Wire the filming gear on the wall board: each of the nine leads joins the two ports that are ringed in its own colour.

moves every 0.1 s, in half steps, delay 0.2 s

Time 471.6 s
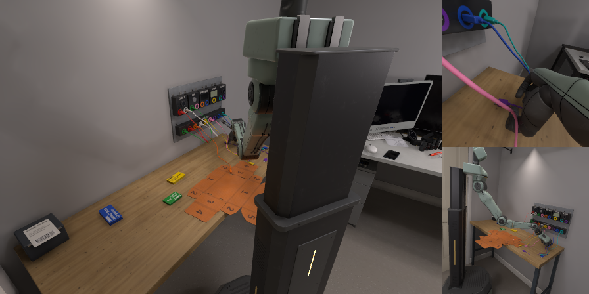C527 R522673603463590525557500582014t522533628i523579630m508553589r486548580e535621476

R491510513500476500500i500498500
R488514516500472500500t501510497i502491497m500500497r500500497
R490516515500472500500t500501500i500499500m500500501r501500500
R493522508500482500500t500503499i501496499m499500500r500500499
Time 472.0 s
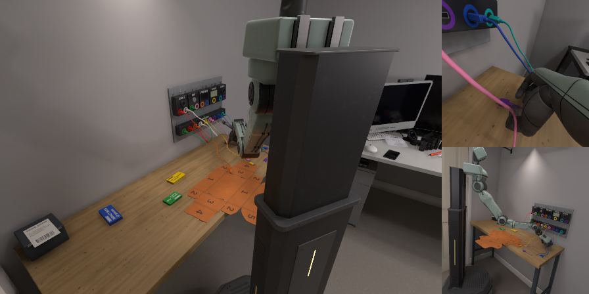C527 R520674605461590521547500588010t523535628i523577630m508553589r486548580e536618480

R499524502t500508497i501492497m500500497r500501498
R500516500t499498501i499502501m500500501r500500501
R500504500i499504502
Rt499495502i499505502m500500503
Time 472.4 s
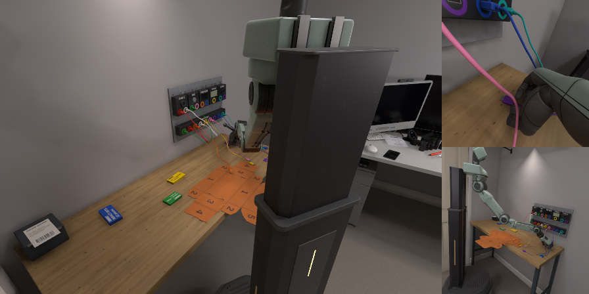C527 R519679606459590516537500593004t523540627i524573629m508553587r487549577e537615483

Ri500502501
Rt500499501i500499500
Rt500503501i501495500
hold
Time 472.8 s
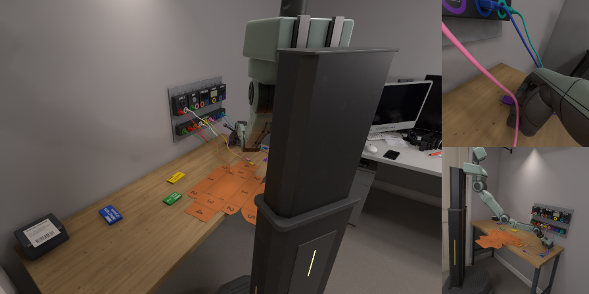C527 R519679607459590517537500593008t522537628i524576630m508553590r487548579e537615483

Ri501495500
Rt499502500i500495500
Rt500499499i500498499
Rt500504498i501494497m500500497r500500498
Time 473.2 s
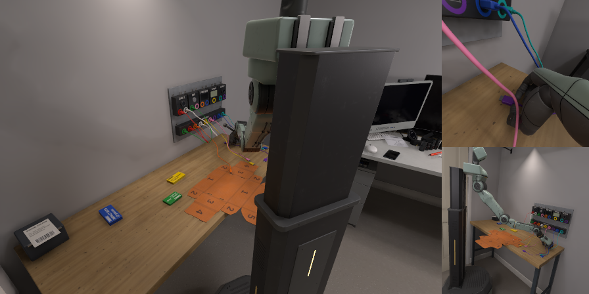C527 R519679606459590516537500593003t523540629i524572631m508553590r487548579e537615483

Rt501509496i502490495m500499496r500500496
Rt501511496i502489495
Rm500500496r500500496
Rt501511495i502488494m500500496r500500497
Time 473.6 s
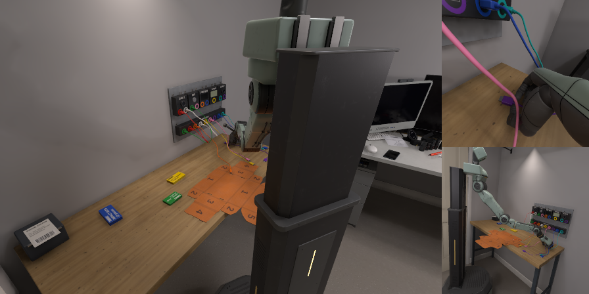C527 R519679607459590517537500593003t523539628i524571631m508552586r487548577e537615483

Rm500500496r500500497
Rt501512495m500500496r500501497
R503504497
R517494493500506500500m500500496r500501497
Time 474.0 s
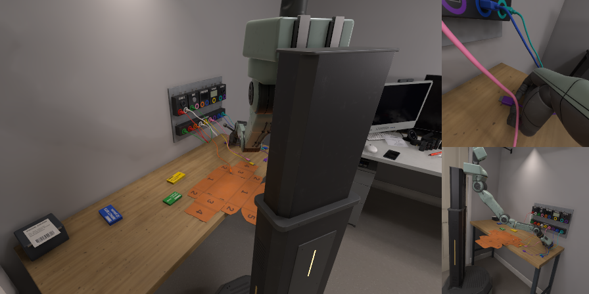C527 R519679607459590517537500593003t523539628i524570631m508552582r487548573e537615483

R533480486500512500500
R543458481500514500500t501510496i502489495m500501497r500501497
R545444478498516499500t501509496i502490495
R538430477498518499500t501510495i502489494m500502499r499501498
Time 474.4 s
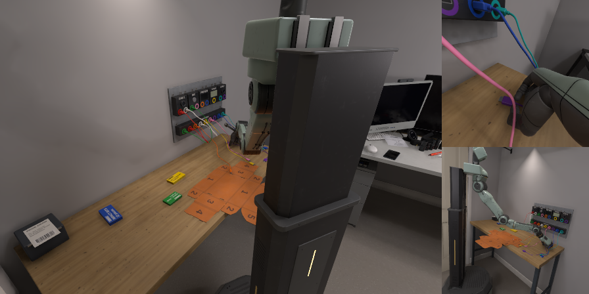C527 R524676605460590519542500591003t522539629i524571631m508552578r487550570e539620478

R527418478500520500500t501512495i502488493m500501499r499502499
R506412484500518500500
R487408494499516502500i503487493r500501500
R468412504499514502500
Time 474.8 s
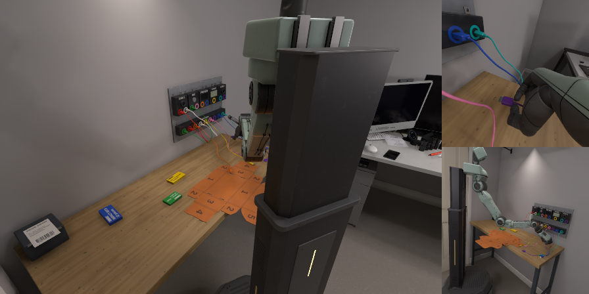C527 R532659600463590525555499584004t522539629i524570632m508554576r486552567e539623473

R454418510500512500500
R446426514500512500500
R443440517500510500500
R442464524500506500500
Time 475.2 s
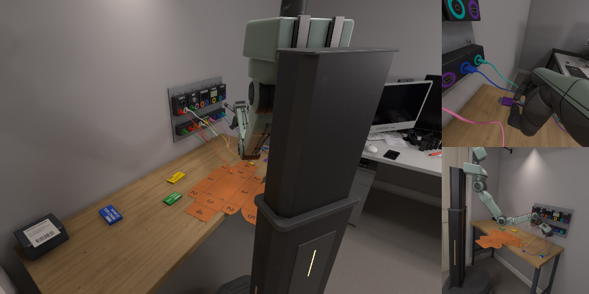C527 R524641601465589529564500577004t521539629i525570632m508554576r486552567e533619478

R443486530500504500500
R449500528
R460504521500502500500t502509496i501490495
R477502512t502508496i500491495
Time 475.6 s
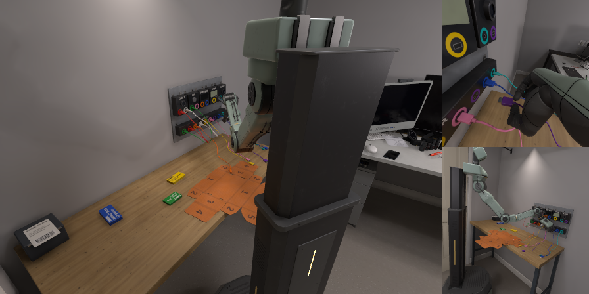C527 R512634606467589530567500574004t521539629i525570632m508554576r486552567e526612484

R493500502502500501500t502507497i500493496
Rt501506497
hold
hold
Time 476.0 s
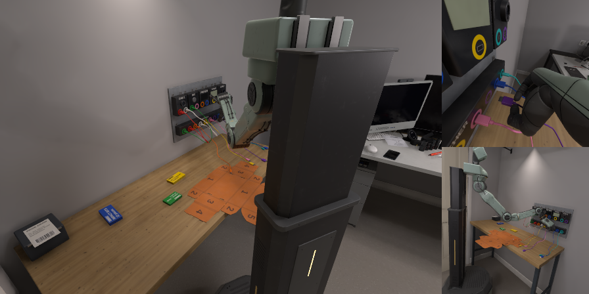C527 R508635608467589531568500574004t522539629i524570632m508554576r486552567e525611485

hold
R485498511497496497500
R473496519495492496500
R474496517t501507497
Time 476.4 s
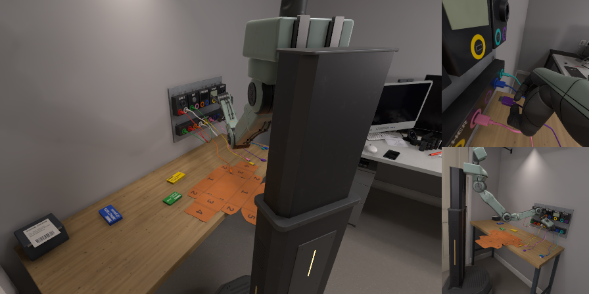C527 R508635609467589530567500574004t522539629i524570632m508554576r486552567e524610486

R485500511t500506498i501495498
Rt500505499i501496499
R500498500t499498502i499500502m500499514r501496512
Rt500501502i500500502
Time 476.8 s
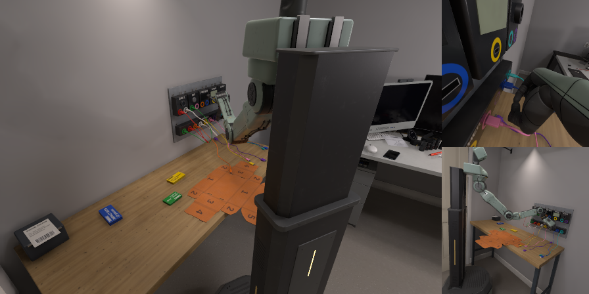C527 R503635612467590528565500576000t523546626i525563628m508554576r486552567e522606489

Rt500502502
Rt500504501
Rt499500500
R501498498t500502498i500497498
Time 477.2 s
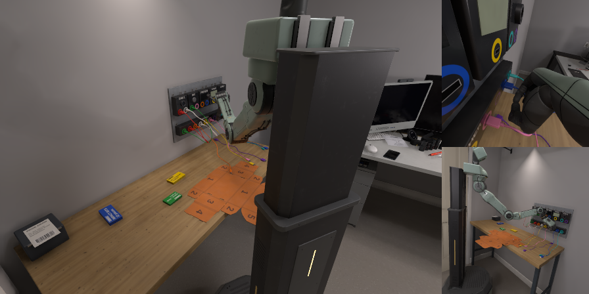C527 R503634612467590528565500576000t522547629i525563631m508553589r487548579e522606489

R516494490500498500500t500499499i499500499
R537490479500494500500t500494500i499507500
R554492468500490500500t500490501i498512500
R565494461502490501500i498511500
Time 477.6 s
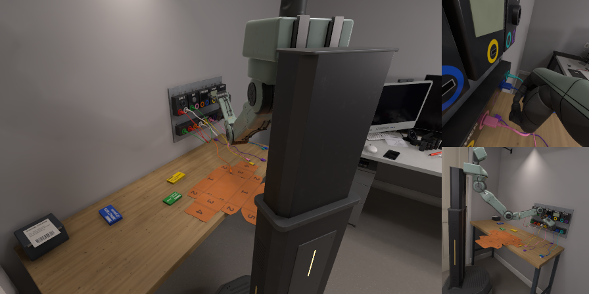C527 R507633610467590527564500577000t522546628i525565630m508553589r487548579e525609487

R571512458500492500500t500494500i499507500
R574530458498494499500
R574542458498496499500
R569548460498496499500
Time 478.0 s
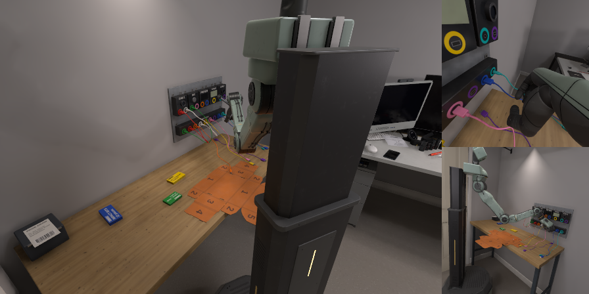C527 R522636601465590526559500581009t522537629i524576630m508553590r487548579e534618479

R554560465
R535574472498498499500
R510582482
R492584491498500499500
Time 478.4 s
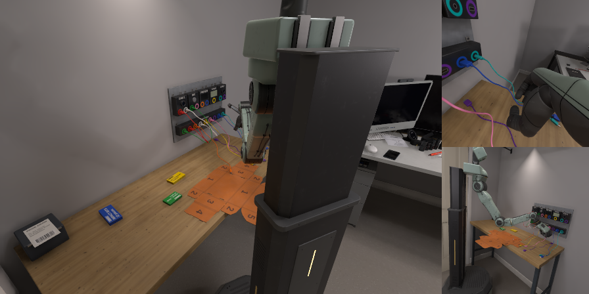C527 R534649593465591524557500582009t522536628i523576630m508553590r487548579e540626470

R483580496
R482574500498502499500
R481558507
R481544510
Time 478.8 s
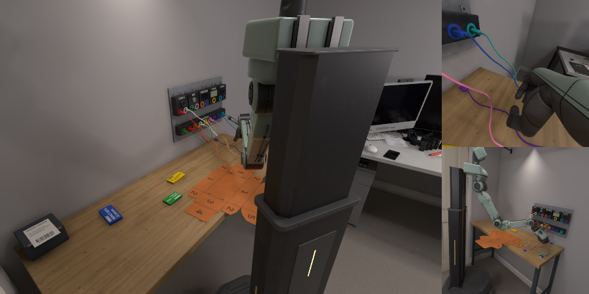C527 R532667592466591523557500582009t522536628i523576630m508553590r487548579e538628466

R489524506
hold
hold
R500498500
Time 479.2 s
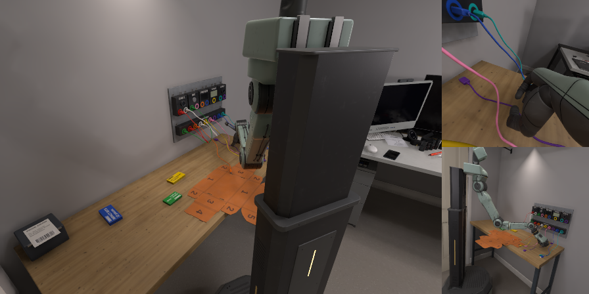C527 R529673593466591523557500582009t522536628i523576630m508553590r487548579e537628467

hold
R495502503500498500500
R486508509500496500500
R483514514500496500500
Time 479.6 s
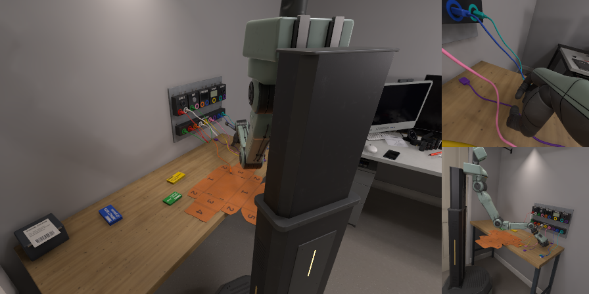C527 R529673593466591523557500582009t522536628i523576630m508553590r487548579e537628467

R482520511500496500500
R489522506500496500500
R495520503
R499514502
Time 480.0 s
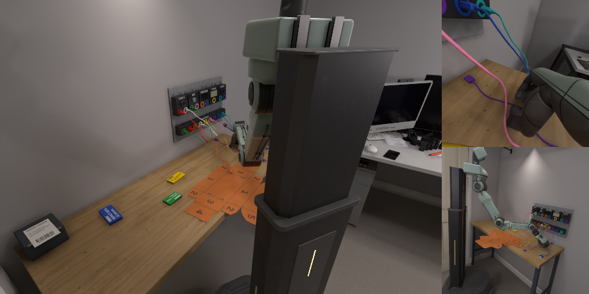C527 R525677596466591522554500584009t522536628i523576630m508553590r487548579e536626470

hold
R501502498
hold
hold
R500502500t500503500i501497500
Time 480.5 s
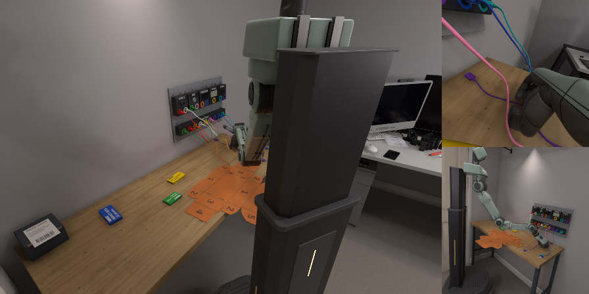C527 R525679596465591522554500584009t523537628i524576630m508553590r487548579e536626470

Rt500504500i501495500
hold
Ri500495500
Ri500495501
Rt499501501
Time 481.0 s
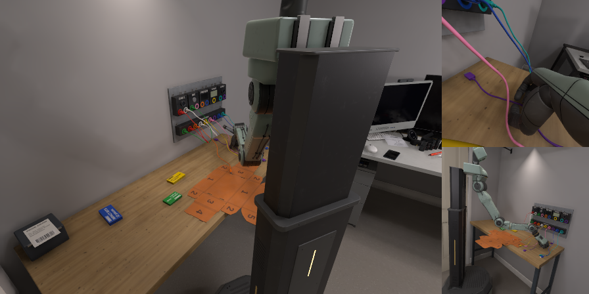C527 R525679596465591522554500584003t523540628i524571630m508553590r487548579e536626470

Rt499503500i500495500
Rt500504501i501495500
Rt500504500
Rt500504500i501495499
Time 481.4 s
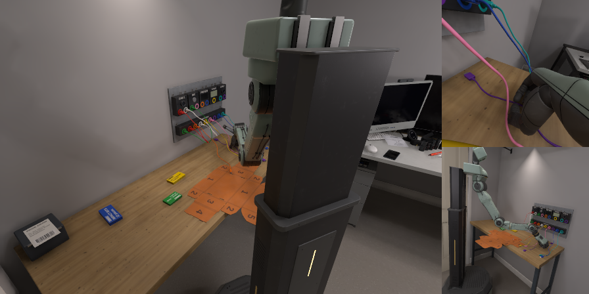C527 R525679596465591522554500584000t523543628i525565631m508553589r487548579e536626470

Rt499504500i500495498
Rt499504500i500496499
R507498498
R517486493t500502499i501497498
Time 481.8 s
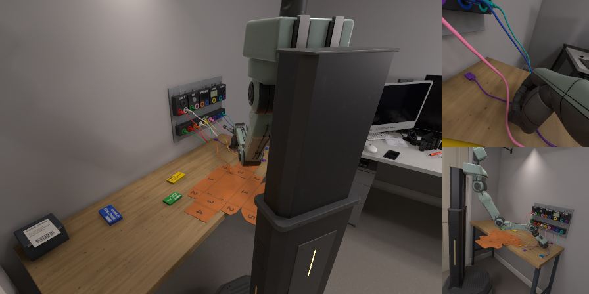C527 R525679596465591522554500584000t523546629i525562631m508553589r487548579e536626470

R530480487t501508495i502491494m500499497r500501498
R545484481t501511494i502488492m500499496r500500496
R557494480t500507496i501492495
R558496482i501492495m500500496r500500497
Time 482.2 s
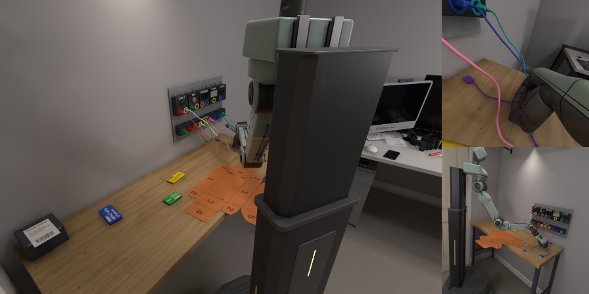C527 R532676593466591522554500584000t523546629i526562631m508552587r487549577e539628467

R560498480m500500496r500500497
R560498480m500500496r500500497
R555498482m500500496r500500497
R551502481m500500496r500501497
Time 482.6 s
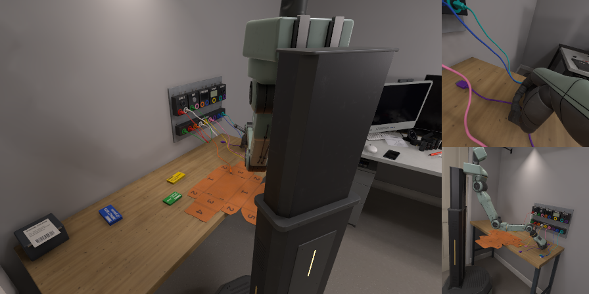C527 R545675589465591522554500584000t523546629i526562631m508552582r487548573e544630463

R541510483m500500496r500501497
R529518488r500501497
R517518493m500501498
R505510497r499501498
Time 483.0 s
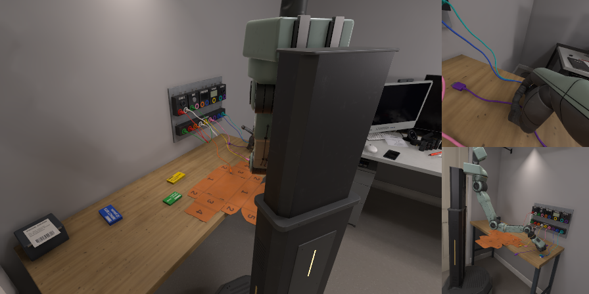C527 R554677585465591522554500584000t523546629i526562631m508552578r487549570e547631460

Rm500502499r499502499
Rm500501499
R500500500
hold
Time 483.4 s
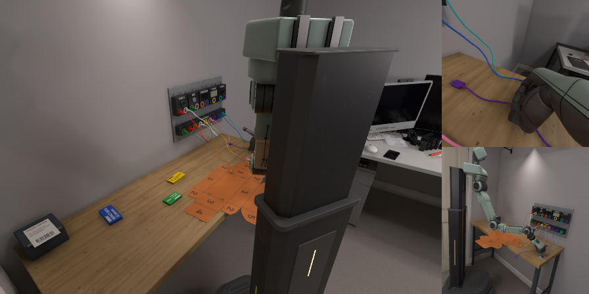C527 R555678585465591522554500584000t523546629i526562631m508554576r486551568e547632460

Rt500506497i501494496m500500501
Rt499499499i499503498m500499505r500498504
Rt499490500i498514499m500500507r500499507
Rt499485502i497518500m500498510r501497510
Rm500497506r501498508
